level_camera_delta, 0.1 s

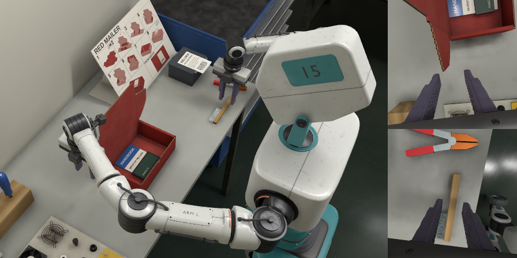R 209 1428 1307, 0 100 0, 87 0 -49, 37. L -256 1323 889, -3 99 13, 88 9 -47, 45. Base. Camera 1477, 4 78 63, 100 -6 0

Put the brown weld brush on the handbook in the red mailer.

R500512499500499500500 L500500500 B500500500
